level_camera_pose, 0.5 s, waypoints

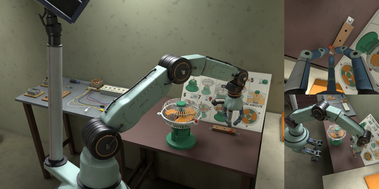R 400 724 1088, 0 100 0, 51 0 86, 22, tips 0 -19 147, 17 9 146, -17 9 146. Base. Camera 797, -2 45 89, 100 5 0
R600681522500600500551500586022t500500500i500500500m500500500 B500500500

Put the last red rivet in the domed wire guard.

R600691521500600500551500586023m499500500
